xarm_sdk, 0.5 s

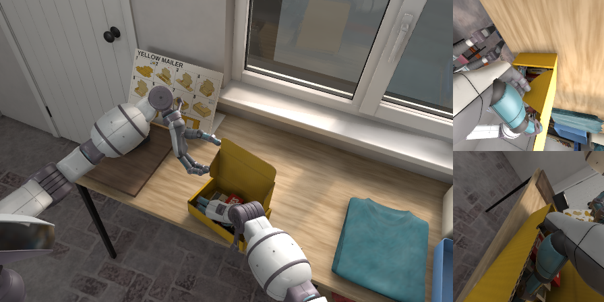R 723 -119 768, 42 0 -91, 5 100 2, 119, tips 20 -35 139, 23 153 134, 3 146 140. L 802 -25 976, 6 -98 -19, 59 -12 80, 80, tips 24 -3 153, 30 -104 155, 6 -104 154. Base. Camera 100 -394 1895, 61 27 -75, 43 -90 3
right.set_servo_cartesian([722.5, -119.4, 767.5, 178.8, 24.6, 176.5])
right.set_gripper_position(850)
right.move_thumb(20.4, -35.1, 139.0)
right.move_index(23.2, 153.0, 133.6)
right.move_middle(2.9, 145.7, 139.9)
left.set_servo_cartesian([802.3, -25.1, 976.2, 103.1, 34.8, 10.9])
left.set_gripper_position(573)
left.move_thumb(23.8, -3.1, 152.7)
left.move_index(29.8, -103.5, 154.6)
left.move_middle(6.3, -104.1, 154.5)
base.move(0.0, 0.0, 0.0)

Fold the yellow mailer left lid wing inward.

right.set_servo_cartesian([718.6, -114.2, 751.8, 180.1, 24.7, 179.1])
right.move_thumb(21.5, -23.5, 145.9)
right.move_index(29.5, 151.4, 135.8)
right.move_middle(5.9, 150.6, 138.2)
left.set_servo_cartesian([808.0, -56.6, 956.1, 95.1, 18.3, -2.7])
left.set_gripper_position(245)
left.move_thumb(23.8, -41.0, 149.8)
left.move_index(29.4, -83.8, 152.5)
left.move_middle(6.5, -93.7, 152.6)
base.move(0.0, 0.1, 0.0)
